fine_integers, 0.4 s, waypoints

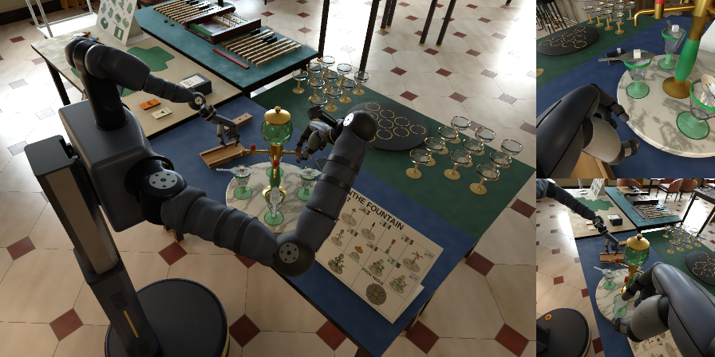R 432 -281 521, -42 27 -87, 54 84 0, 14, tips 15 26 124, 15 68 125, 6 43 74, -9 41 66, -22 39 59. L 518 248 151, -16 -48 -86, -94 34 -1, 16, tips 15 -25 124, 15 -69 125, 6 -44 74, -10 -40 66, -22 -39 60. Base. Camera -99 -868 1193, 42 58 -70, 82 -58 2
43153,-28067,52119,-7379,-25266,-1991,1394,1506,2649,12434,1479,6784,12519,629,4302,7369,-949,4054,6601,-2156,3928,5933,51789,24801,15061,15405,-21920,4291,1614,1460,-2516,12414,1468,-6901,12493,640,-4359,7425,-1035,-4040,6570,-2169,-3884,5959,0,0,0

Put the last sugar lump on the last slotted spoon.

43164,-28045,52123,-7378,-25267,-1983,1364,1500,2661,12434,1447,6799,12502,621,4322,7402,-950,4060,6545,-2137,3923,5870,55022,39222,9226,18497,-19876,4993,1623,1487,-2534,12416,1453,-6876,12486,624,-4330,7395,-1040,-4051,6531,-2142,-3880,5965,7,0,-6
